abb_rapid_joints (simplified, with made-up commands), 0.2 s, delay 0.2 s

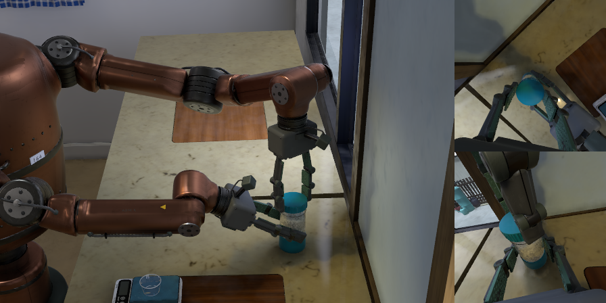R joints 72 -16 -30 29 -132 30 -21, 691 410 55, 49 71 -50, 82 -57 0, 57. L joints 65 49 -17 54 -128 112 170, 692 409 138, 4 -1 -100, -20 -98 0, 64. Torso joints 431. Camera 1490 -545 983, -63 59 -50, 70 71 -3
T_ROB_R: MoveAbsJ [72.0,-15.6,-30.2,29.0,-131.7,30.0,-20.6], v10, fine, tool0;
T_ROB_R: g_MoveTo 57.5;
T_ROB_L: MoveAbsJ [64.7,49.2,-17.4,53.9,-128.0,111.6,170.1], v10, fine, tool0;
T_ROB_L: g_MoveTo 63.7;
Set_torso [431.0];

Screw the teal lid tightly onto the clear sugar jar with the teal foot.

T_ROB_R: MoveAbsJ [72.0,-15.6,-30.3,29.0,-131.7,30.0,-20.7], v10, fine, tool0;
T_ROB_R: g_MoveTo 47.0;
T_ROB_L: MoveAbsJ [66.0,48.4,-18.6,51.0,-128.8,112.1,169.1], v60, fine, tool0;
T_ROB_L: g_MoveTo 53.0;
